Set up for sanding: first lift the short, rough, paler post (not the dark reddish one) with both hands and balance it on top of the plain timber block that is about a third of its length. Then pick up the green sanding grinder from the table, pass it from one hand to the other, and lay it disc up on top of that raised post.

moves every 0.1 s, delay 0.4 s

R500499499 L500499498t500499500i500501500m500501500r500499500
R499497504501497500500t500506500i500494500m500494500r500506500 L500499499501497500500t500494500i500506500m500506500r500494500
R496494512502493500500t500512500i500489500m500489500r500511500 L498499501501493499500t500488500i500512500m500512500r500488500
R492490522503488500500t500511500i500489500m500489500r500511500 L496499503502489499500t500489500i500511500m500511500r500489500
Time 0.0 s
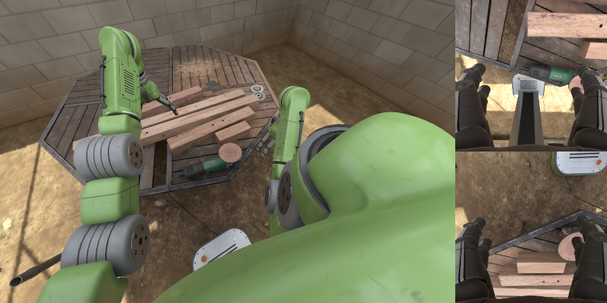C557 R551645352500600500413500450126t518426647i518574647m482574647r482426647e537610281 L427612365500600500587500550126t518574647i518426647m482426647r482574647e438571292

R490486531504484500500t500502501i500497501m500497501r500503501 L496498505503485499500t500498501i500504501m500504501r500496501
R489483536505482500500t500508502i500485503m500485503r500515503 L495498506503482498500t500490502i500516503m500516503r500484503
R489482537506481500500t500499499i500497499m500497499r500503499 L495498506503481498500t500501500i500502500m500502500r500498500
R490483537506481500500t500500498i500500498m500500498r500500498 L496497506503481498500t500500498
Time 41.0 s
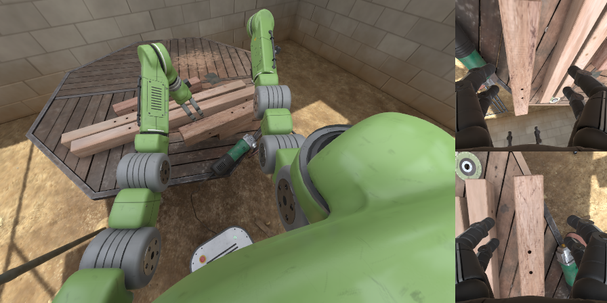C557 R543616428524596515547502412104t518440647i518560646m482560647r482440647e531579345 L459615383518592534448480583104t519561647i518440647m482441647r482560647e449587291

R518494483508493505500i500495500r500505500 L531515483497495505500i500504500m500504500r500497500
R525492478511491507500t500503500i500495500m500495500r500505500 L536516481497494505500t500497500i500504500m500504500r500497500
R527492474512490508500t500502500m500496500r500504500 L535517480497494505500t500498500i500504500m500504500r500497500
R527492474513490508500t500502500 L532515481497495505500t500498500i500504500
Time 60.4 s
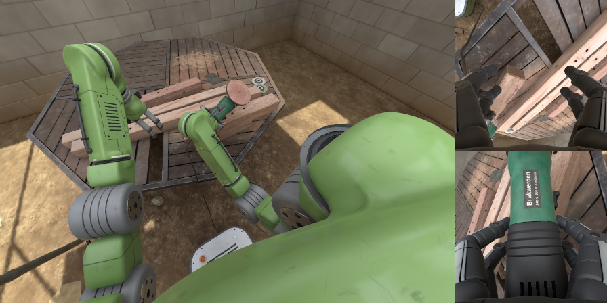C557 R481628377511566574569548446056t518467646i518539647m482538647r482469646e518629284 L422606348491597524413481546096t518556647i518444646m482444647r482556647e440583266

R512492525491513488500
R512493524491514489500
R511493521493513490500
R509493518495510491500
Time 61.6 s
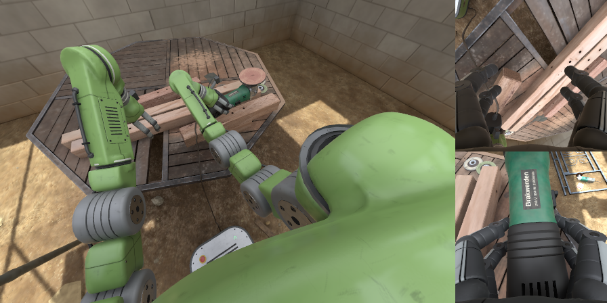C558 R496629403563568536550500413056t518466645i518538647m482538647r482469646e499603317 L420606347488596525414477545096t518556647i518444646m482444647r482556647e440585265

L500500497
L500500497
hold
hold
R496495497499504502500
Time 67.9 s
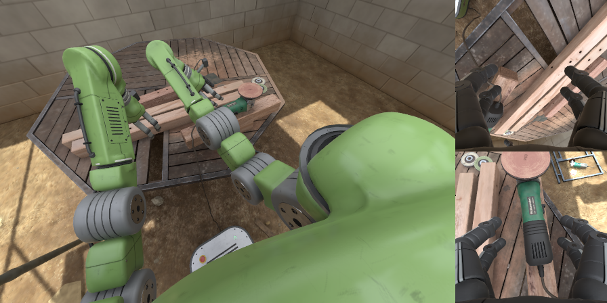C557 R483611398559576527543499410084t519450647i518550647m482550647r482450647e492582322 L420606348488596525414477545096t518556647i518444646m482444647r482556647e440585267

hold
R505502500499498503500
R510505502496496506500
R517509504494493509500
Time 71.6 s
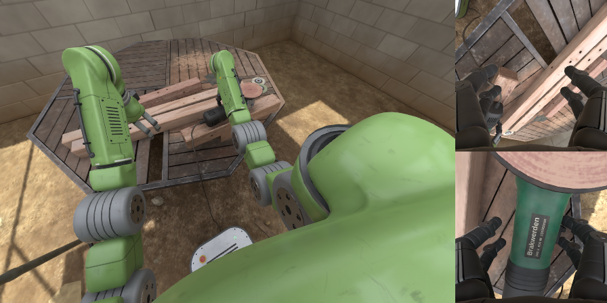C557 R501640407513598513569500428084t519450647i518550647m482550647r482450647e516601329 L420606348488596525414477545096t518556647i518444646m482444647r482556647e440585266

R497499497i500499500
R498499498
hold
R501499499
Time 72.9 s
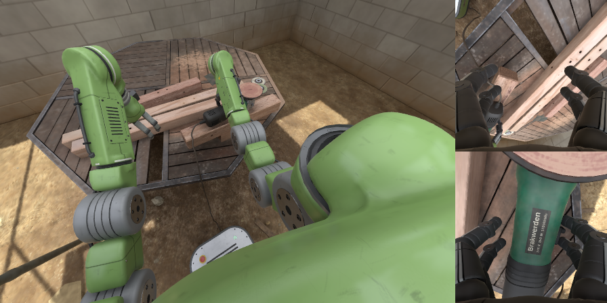C557 R501640407513598513569500428084t519450647i518550647m482550647r482450647e515601328 L420606348488596525414477545096t518556647i518444646m482444647r482556647e440585266

R499462496
R495457493
R488457487
R483461482
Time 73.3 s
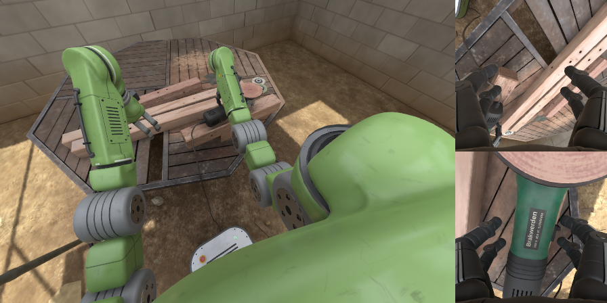C557 R501636406513598513569500428084t519450647i518550647m482550647r482450647e515598328 L420606347488596525414477545096t518556647i518444646m482444647r482556647e440585266

R481467480
R483473481
R487481485
R491486489
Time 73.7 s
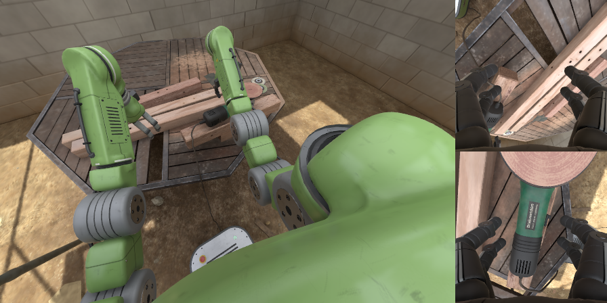C557 R499619403513598513569500428084t519450647i518550647m482550647r482450647e514588328 L420606347488596525414477545096t518556647i518444646m482444647r482556647e440585266

R495492494
hold
hold
hold
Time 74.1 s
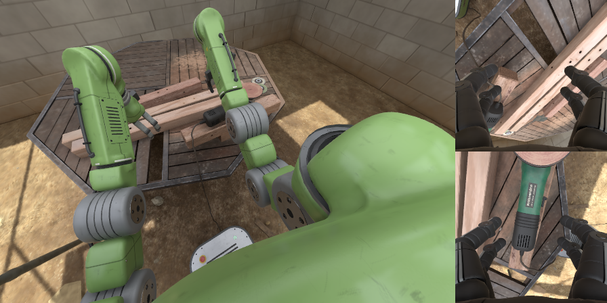C557 R493608397513598513569500428084t519450647i518550647m482550647r482450647e511579324 L420606348488596525414477545096t518556647i518444646m482444647r482556647e440585267

hold
hold
hold
hold
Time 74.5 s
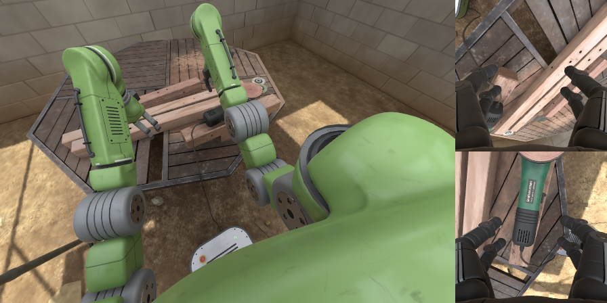C557 R491606395513598513569500428084t519450647i518550647m482550647r482450647e511577323 L420606348488596525414477545096t518556647i518444646m482444647r482556647e440585266

hold
hold
hold
hold
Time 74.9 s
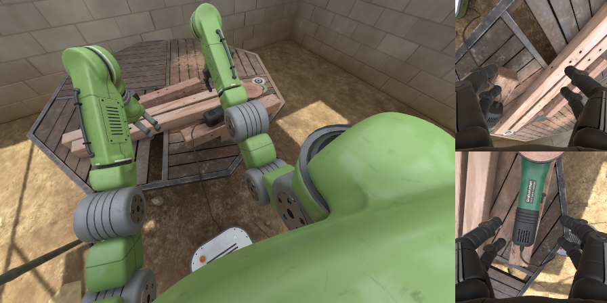C557 R491606396513598513569500428084t519450647i518550647m482550647r482450647e511577323 L420606348488596525414477545096t518556647i518444646m482444647r482556647e440585266

hold
hold
hold
hold
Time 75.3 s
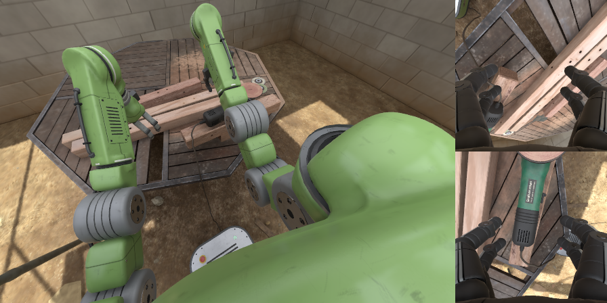C557 R491606396513598513569500428084t519450647i518550647m482550647r482450647e511577323 L420606348488596525414477545096t518556647i518444646m482444647r482556647e440585266

done
